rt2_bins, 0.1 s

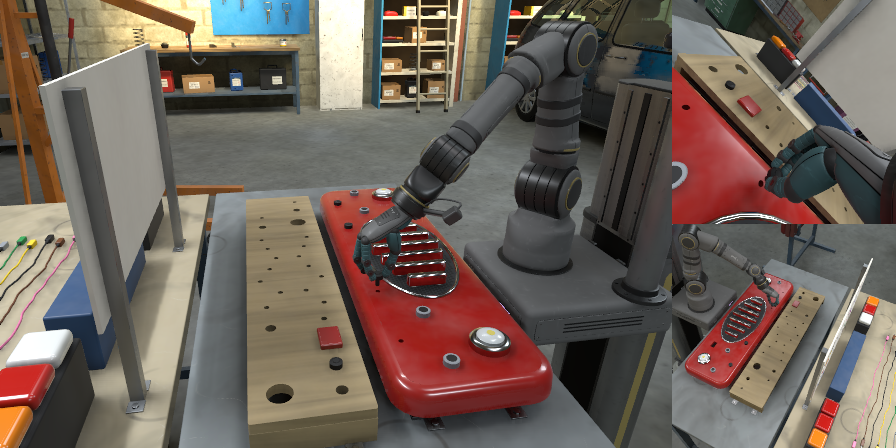R 436 137 960, 1 0 -100, 100 0 1, 11, tips 13 25 105, 19 49 106, 4 49 105. Base. Camera 623 846 1374, -15 -90 -41, -99 16 0

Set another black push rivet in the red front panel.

0 128 128 128 128 128 128 255 128 127 128 128 128 128 128 128 128 128 128 128
